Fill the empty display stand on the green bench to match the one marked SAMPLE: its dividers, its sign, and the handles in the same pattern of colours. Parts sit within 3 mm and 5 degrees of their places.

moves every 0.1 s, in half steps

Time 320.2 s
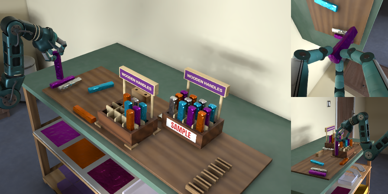C532 R411640551512584554407528476021t500475652i509505650m482510652e370660505

Rm514485490 B514499427
Rm514485490 B514499423
Rm514485490 B514499421
R500500498m514484490 B514499422
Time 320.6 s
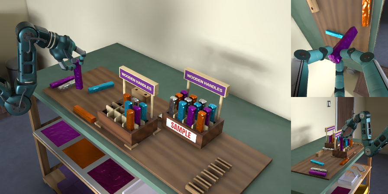C532 R435640530524584549404528499021t500475652i509505650m482510652e384660495

Rm514484490 B514499423
Rm514485490 B514499426
Rt499515493m514485490 B513499432
Rt499515493m514485490 B511499438
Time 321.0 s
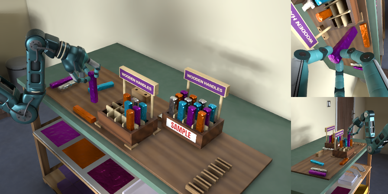C532 R452640507534584543406528519021t500475652i509505650m482510652e396660483

Rm514484490 B510499445
R498498500t499515494m514484490 B508499454
Rt499515494m514484490 B506499465
Rt499515494m514484490 B505499475
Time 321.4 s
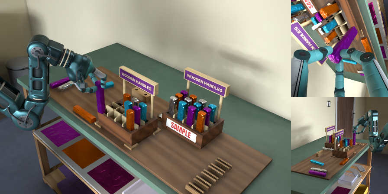C532 R460640491539584538409528531021t500475652i509505650m482510652e401660474

R498498502m514484490 B503499485
R498500504m514484490
Rt499515493m514484490
Rt499515493m514484490
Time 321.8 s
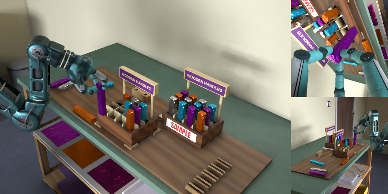C532 R460640490540584538410528533021t500475652i509505650m482510652e402660473

Rm514484490
Rt499515494m514484490
Rt499515494m514484490
Rt499515494m514484490
Rm514484490
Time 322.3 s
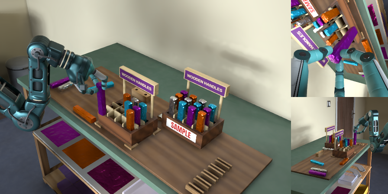C532 R460640490540584538410528533021t500475652i509505650m482510652e402660473

Rm514484490
Rt499515493m514484490
R508500497498500502500t499515493m514484490 B500500500
R525498493494500505500m514484490
R544498493491502507500t499515494m514484490
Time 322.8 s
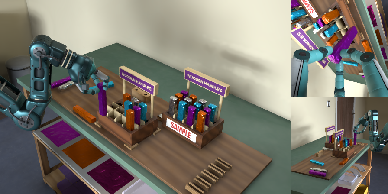C532 R463640489539585536409527532021t500475652i509505650m482510652e404658473

R556500500489502509500t499515494m514484490
R560504513494500505500t499515493i499499499m515484489
R553512528507500493500t499517493i498498499m517482488
R540522530515500486500t499519491i495497497m519481486
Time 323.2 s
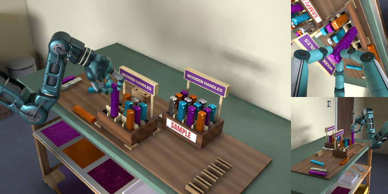C532 R475641491536587534409526532021t500475652i509505650m482510652e408654475

R520534518t499520491i495496497m520481485
R505536506t499518491m518481486
R498522500t499514494i499499500m514484490
Rt499513495i500499500m512486492
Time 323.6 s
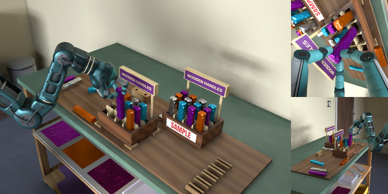C532 R478647494539584538410528533020t500475652i509505650m482510651e403659475

R500500500t499513495i500499500m513485491
Rt499515494m514485490
Rt499515494m514485491
R500500500502500498500t499515494m514485491
